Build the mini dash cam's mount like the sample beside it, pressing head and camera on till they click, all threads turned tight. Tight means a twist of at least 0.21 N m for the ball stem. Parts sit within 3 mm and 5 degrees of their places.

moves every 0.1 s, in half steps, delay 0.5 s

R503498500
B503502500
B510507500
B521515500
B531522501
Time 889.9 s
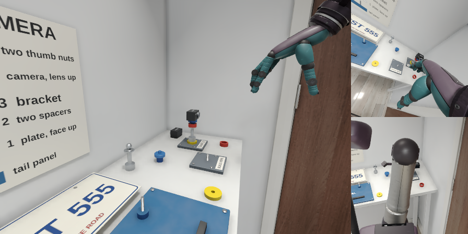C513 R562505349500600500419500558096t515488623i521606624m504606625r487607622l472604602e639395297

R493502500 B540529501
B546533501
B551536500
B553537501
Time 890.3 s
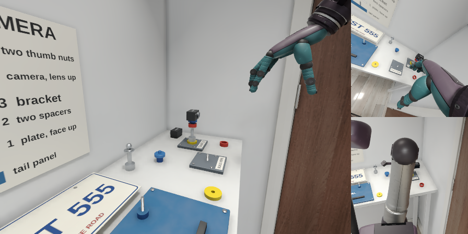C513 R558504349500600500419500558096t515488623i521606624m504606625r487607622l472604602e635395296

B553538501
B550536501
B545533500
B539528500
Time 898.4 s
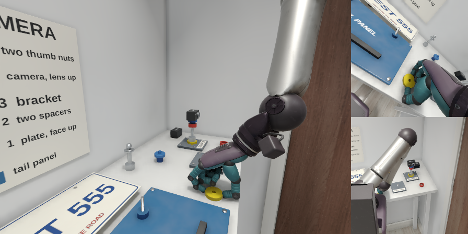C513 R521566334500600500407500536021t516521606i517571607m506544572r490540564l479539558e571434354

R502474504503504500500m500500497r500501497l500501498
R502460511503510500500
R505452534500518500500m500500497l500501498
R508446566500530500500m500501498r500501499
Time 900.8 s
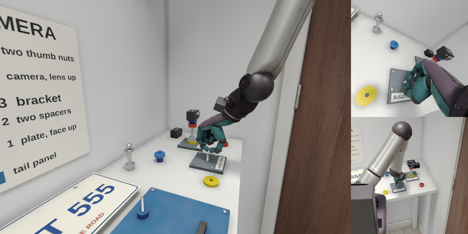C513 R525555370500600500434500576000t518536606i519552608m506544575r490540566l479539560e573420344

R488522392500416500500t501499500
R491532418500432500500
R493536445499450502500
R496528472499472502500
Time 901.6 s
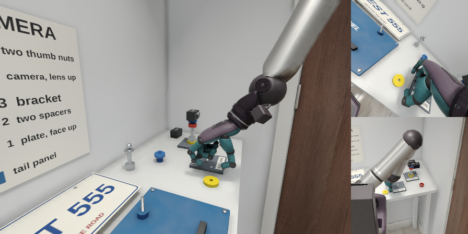C513 R523559348501600501402500519030t516516607i516578608m506544575r490540566l479539560e591430350

hold
hold
hold
R500500497
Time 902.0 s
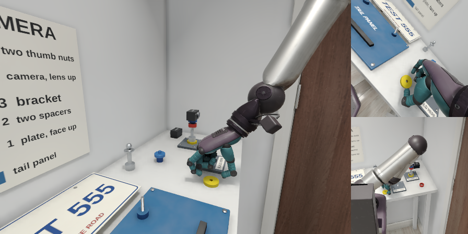C513 R522561345500600500400500510030t516516607i516578608m506544575r490540566l479539560e594433352

hold
hold
R501500498
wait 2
R501502498
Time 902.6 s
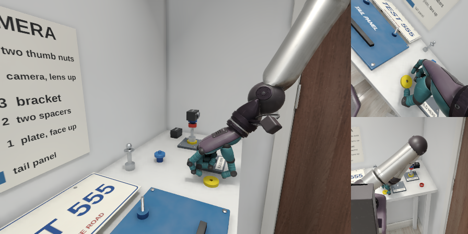C513 R522562345500600500400500510030t516516607i516578608m506544575r490540566l479539560e593433352

R501506498
R501510498
R500514500
R498514499
R500514497
R501514498
R501514498
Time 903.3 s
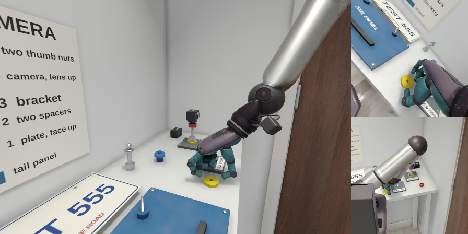C513 R522562345500600500401500510030t516516607i516578608m506544575r490540566l479539560e593434352

R501512498
R501498498
hold
hold
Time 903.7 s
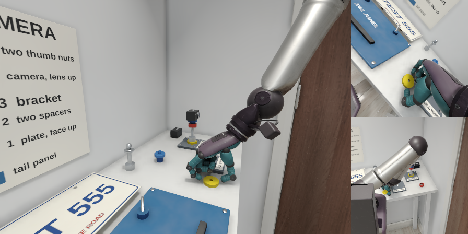C513 R522565345500600500400500510030t516516607i516578608m506544575r490540566l479539560e592436354

hold
hold
hold
R501502498t500502499i500496500
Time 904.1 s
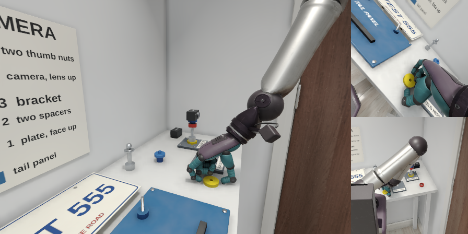C513 R522566345500600500401500510030t516516607i516578608m506544575r490540566l479539560e591436354

R501504498t501504499i501495500
Ri501495500
Rt501505500i501495500
Ri500495500
Rt500501500i499500500
Ri500499500m500500499r500500499l500500499
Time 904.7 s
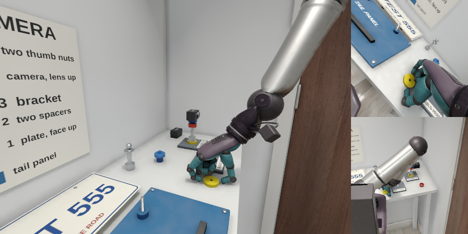C513 R522566345500600500400500510028t516517607i516576608m506544575r490540566l479539560e591437354

Rt500503499i501496499m500500497r500500497l500500497
Rl501500497
Rt500504499i501495499m500500497r500500497l501501497
Rt500504499i500495499m500500497r500500497l501501497
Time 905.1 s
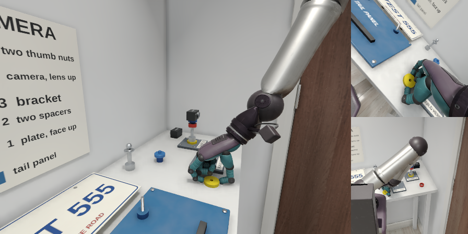C513 R522566345500600500400500510023t517520606i517572607m506544575r490540566l479539560e591437354

Rm500500497
R501494498m500500497r500500497l500500498
R501486498
R500472503500502500500m500500497r500501497l500500498
R502458511500506500500t500502499i500496499m500500497l500501498
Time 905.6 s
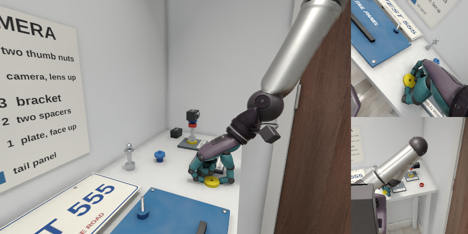C513 R522566345500600500400500510021t517521606i517571607m506544571r490540562l479540556e591437354

R504448538500512500500t500501500i500497500r500502499l500501499
R509444572500520500500m500500501r500501501l500500501
R514452602500528500500r500500502
R514466615500530500500m500500502l501500502
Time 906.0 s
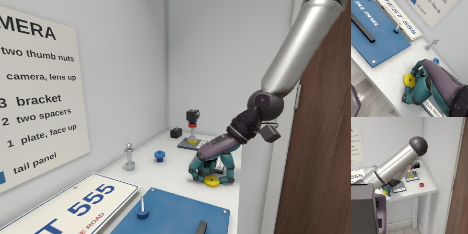C513 R522565345500600500401500510021t516522606i517571607m506544568r490540559l479540554e592435353

R511488603500528500500
R508508576500522500500
R505516546500516500500
hold
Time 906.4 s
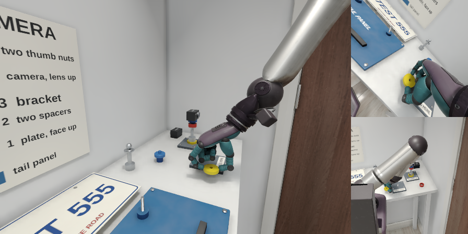C513 R523557353500600500402500518021t516521607i517572608m506544566r490542558l478541553e599431348

R501504506503504500500
hold
hold
hold
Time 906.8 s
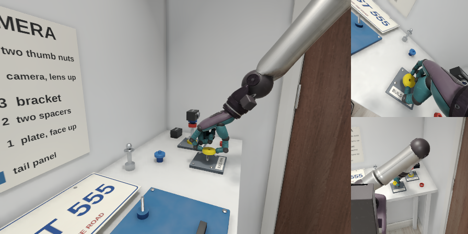C513 R525555369500600499406500533021t516521607i517572608m506544567r490541560l479541554e602432348

R501500498
R500504500
R500508500
R500512500
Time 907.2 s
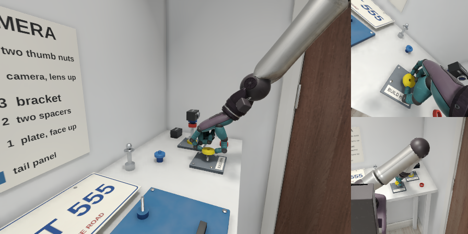C513 R525556371500600500406500535021t516521607i517572608m506544567r490541560l479541554e600432349

R500514497
R500514497
R500514497
R500514500
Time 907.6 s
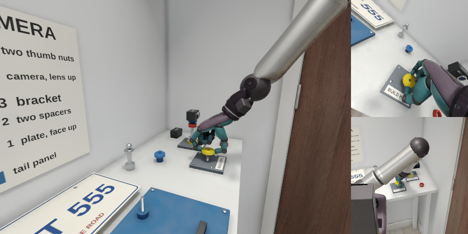C513 R525557371500600500406500535021t516521607i517572608m506544567r490541560l479541554e599432349

R501514498
R501514498
R501514498
R500514497
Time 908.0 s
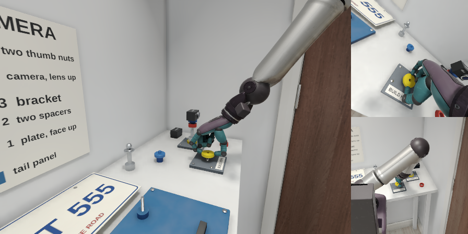C513 R525559371500600500406500535021t516521607i517572608m506544567r490541560l479541554e598434351

R500512497
R501508498
hold
R501498498
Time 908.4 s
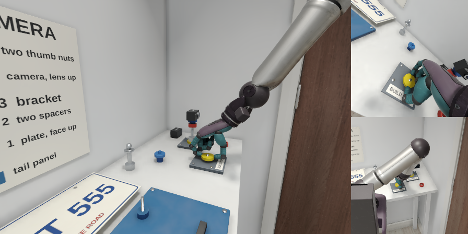C513 R525562371500600500406500535021t516521607i517572608m506544567r490541560l479541554e597436352

Rt500502499i500496499
hold
hold
Rm500500499l500500499
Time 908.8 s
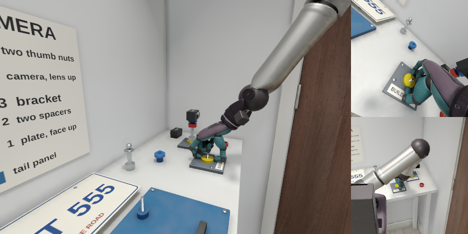C513 R525563371500600500406500535021t516521607i517571608m506544567r490541560l479541554e597437353

hold
hold
Rt500501500i500499500
R501498498t500499500i500501500m500500501l500500501
Rt500497500i500503500
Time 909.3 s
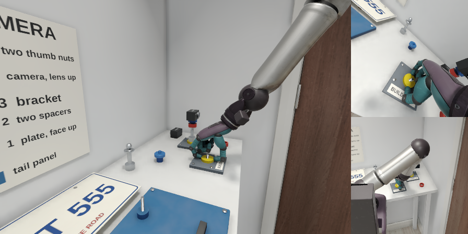C513 R525563371500600500406500535021t516521607i517571608m506544566r490541559l479541553e597437353

R501498498t499495500i499504500
Ri499504500
Rm500500501r500500501l501500501
Rm500500504r500500502l501499503
Rm500500505l501498503
R501490498m500500505r500500502l500499503
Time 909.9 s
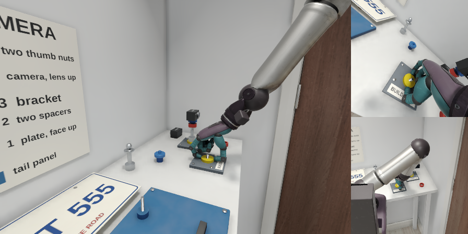C513 R525563371500600500406500535024t516520607i517573608m506544567r490541560l478541554e597437353

R501470498t500501500r500500502
R501450498l500500502
R500436497m500500501r500500502
R501442496
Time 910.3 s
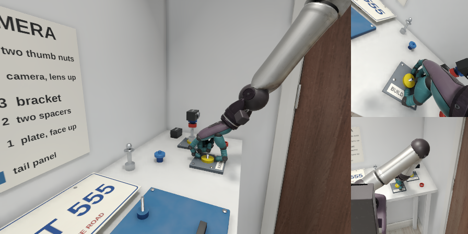C513 R525563371500600500406500535029t516516607i516577608m506544569r490541561l479540555e597437353

R501460496r500500502
Rr500499501
Rr500499501
hold
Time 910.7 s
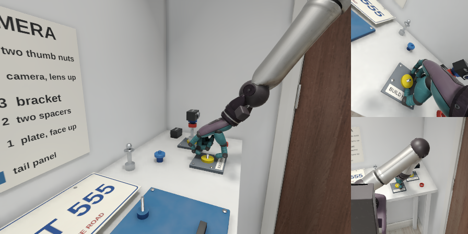C513 R525558371500600500406500535029t515517607i516577608m506544574r490541563l479539559e599432349

hold
Rt501499500i500501501
Rt502497506i500505508m500500508
Rt502488514i502516515m499510530
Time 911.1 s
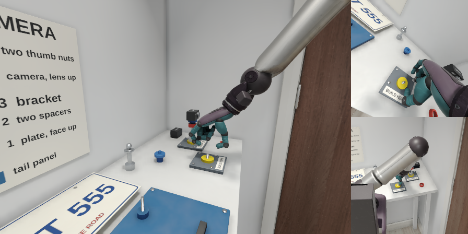C513 R525552371500600500406500535028t515517607i516577608m506544574r490541565l479539559e601429346

Rt500479515i506523514m499538546
Rt498477509i506520507m501559538
Rt499484502i505510501m501548518
Rt499493500i503503500m501527503
Rt499497500
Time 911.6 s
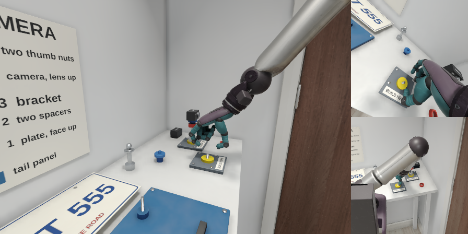C513 R525552371500600500406500535038t517512614i516585618m506544587r490540566l479539559e601429346

hold
R497496498t499511501i500493501m500493500
R482482497500494500500t500517502i500488501m500489500
R460468493500486500500t500515501m500489500
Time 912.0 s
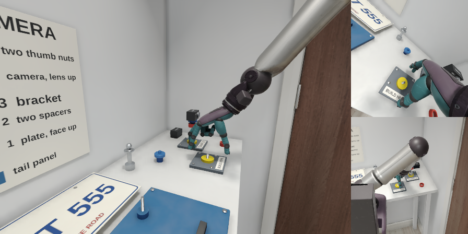C513 R525552371500600500406500535096t516489623i523606624m506603626r490540566l479539559e601429346

R430454487500478500500t500512500i500495499m500489500
R402448482500474500500t500511500i500493499m500489500
R380448478500472500500t500512500i500491500m500488500
R366450475500470500500t500505500i500491500m500488500
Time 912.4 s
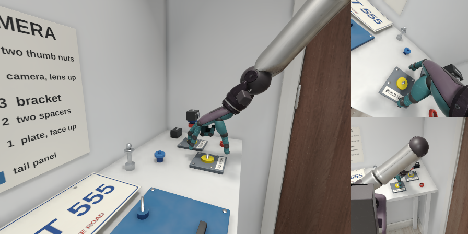C513 R524551371500600500406500535085t515498624i523597627m506599626r490540566l479539559e601429346

R360454473499470502500t500502500i500490500m500495500
R357460474499468502500t500502500i500497500m500495500
R357468474499468502500i500495500
R362476475500468500500t500502499i500498499m500496499
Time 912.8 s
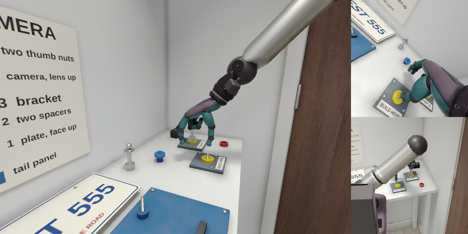C513 R510543369500600500402500522057t515514625i523586626m506584626r490540566l479539559e596428347

R377490478502472501500t500507499i500494499m500495499r500500497l500500498
R399502482502474501500t500501500i500499500m500501500r499500500l500500501
R431516489502480501500t500499500m500502500r500500501l500500501
R460522493500486500500r500500502
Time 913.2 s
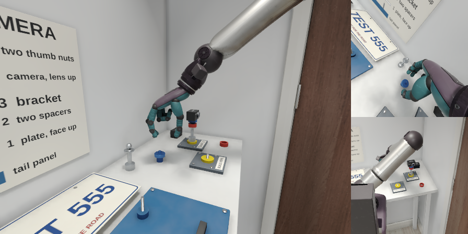C513 R486537365500600500400500503045t515517625i523578626m506576626r490540566l479539559e582432352

R484518498500492500500
hold
hold
hold
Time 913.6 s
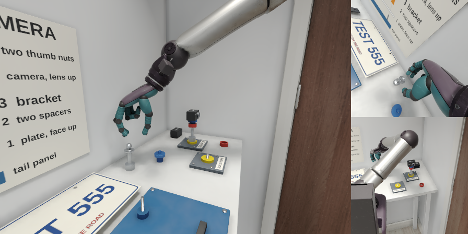C513 R467536362500600500401500487041t515520624i523575626m506575625r490540565l478539560e569439357

R501500498
R501512498
R502524497
R502534497
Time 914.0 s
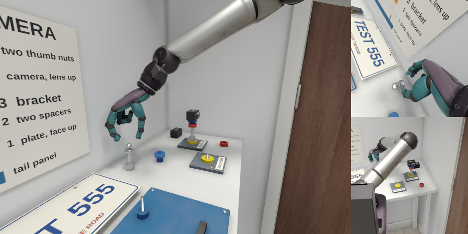C513 R465539362500600500401500484042t515518624i523575626m506576625r490540566l478539560e567443359

R500536497
R500538497
R501534498
R503524500
hold
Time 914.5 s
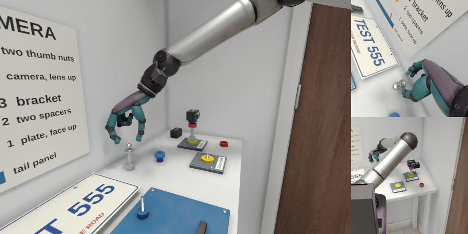C513 R465542362500600500401500484042t515518624i523575626m506576625r490540566l478539560e567444360

hold
hold
Rt500505500i500494500m500495500
hold
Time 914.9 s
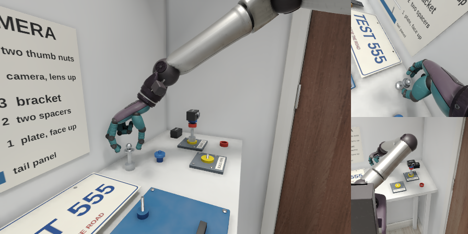C513 R465547361500600500401500484042t515518624i523575626m506576625r490540566l478539560e565447361

Ri500494499m500495500
Rt500503500i500494500m500495500
Rt500503500m500495500
Rt500503500i500496500m500495500
Rt500504500i500494500m500495500
